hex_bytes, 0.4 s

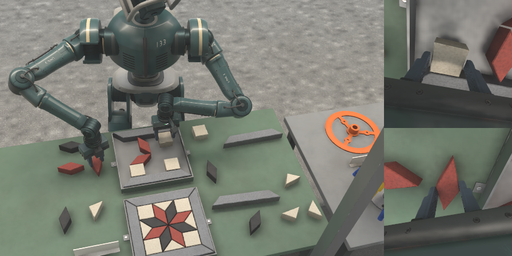R -301 1541 1132, 0 100 0, 79 0 61, 40. L -25 1537 1277, 0 100 0, -97 0 -24, 63. Base. Camera 1584, 5 76 65, 100 -6 0

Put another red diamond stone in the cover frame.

7FF80076F800800800BE18087FC77C8087FE800579800800800
